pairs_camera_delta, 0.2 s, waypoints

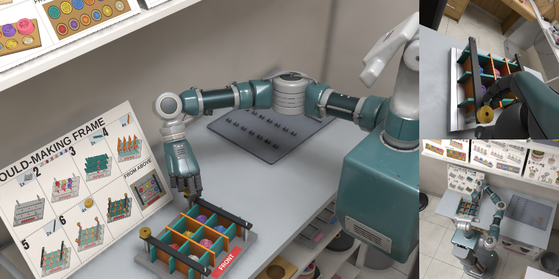R -53 128 1372, 0 79 61, 38 56 -73, 38, tips 15 20 124, 24 74 125, 6 74 125, -10 40 66, -21 39 59. Base. Camera 1034, -1 -79 -61

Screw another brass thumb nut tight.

position x=-1 y=-1 z=-1 rotation rx=+0.5 ry=-10.6 rz=-8.5 grip=-4 thumb thumb_x=+0 thumb_y=+3 thumb_z=+0 index index_x=+0 index_y=-1 index_z=+0 middle middle_x=+0 middle_y=-1 middle_z=+0 ring ring_x=+0 ring_y=+0 ring_z=+0 little little_x=+1 little_y=+0 little_z=-1 | base forward=+0 left=+0 turn_left=+0.0
